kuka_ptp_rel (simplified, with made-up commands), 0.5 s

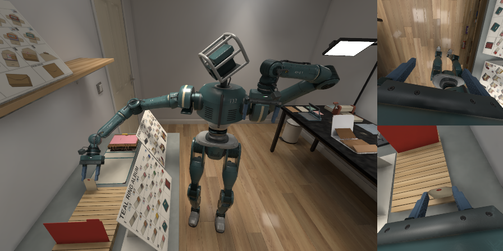R joints 48 79 -73 55 -33 39 107, 493 -636 950, 69 17 -70, 25 -97 1, 55. L joints 152 42 -111 112 139 -97 64, 313 163 1317, 0 0 -100, 0 -100 0, 110. Torso joints 490. Base. Camera 1017 -11 1649, -85 -16 -50, -20 98 2

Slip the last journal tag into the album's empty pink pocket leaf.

R: PTP_REL {A1 -5.91, A2 8.55, A3 1.79, A4 6.88, A5 6.98, A6 1.86, A7 -28.63}
R: GRIP(49.7)
L: PTP_REL {A1 -0.05, A2 -0.07, A3 -0.01, A4 -0.07, A5 -0.02, A6 0.01, A7 -0.02}
